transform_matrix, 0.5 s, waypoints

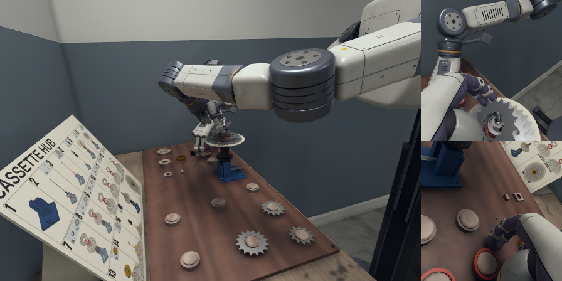R 630 -150 849, 0 1 -100, 42 91 1, 54, tips 15 12 124, 24 81 126, 7 82 126, -10 40 66, -22 39 60. L 546 13 1009, -52 -3 -85, -8 100 2, 70, tips 15 -2 125, 24 -87 126, 6 -89 125, -10 -41 57, -22 -40 52. Base. Camera 488 693 1210, 13 -93 -34, -99 -13 -5
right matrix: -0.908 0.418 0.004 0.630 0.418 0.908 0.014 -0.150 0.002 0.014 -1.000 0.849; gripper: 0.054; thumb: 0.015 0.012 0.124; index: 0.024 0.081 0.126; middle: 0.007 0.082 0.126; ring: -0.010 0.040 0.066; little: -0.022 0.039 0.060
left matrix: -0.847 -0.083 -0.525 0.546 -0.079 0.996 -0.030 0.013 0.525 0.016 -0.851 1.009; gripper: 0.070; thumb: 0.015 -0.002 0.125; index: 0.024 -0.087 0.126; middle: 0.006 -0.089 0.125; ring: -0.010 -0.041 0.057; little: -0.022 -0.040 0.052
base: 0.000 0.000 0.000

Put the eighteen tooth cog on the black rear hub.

right matrix: -0.908 0.418 0.005 0.630 0.418 0.908 0.014 -0.150 0.002 0.014 -1.000 0.849; thumb: 0.014 0.013 0.124; middle: 0.007 0.083 0.126; little: -0.021 0.039 0.060
left matrix: -0.920 -0.150 -0.363 0.542 -0.146 0.989 -0.039 0.013 0.364 0.017 -0.931 1.011; gripper: 0.055; thumb: 0.015 -0.011 0.125; index: 0.023 -0.082 0.126; middle: 0.006 -0.085 0.125; ring: -0.010 -0.042 0.056; little: -0.022 -0.042 0.051
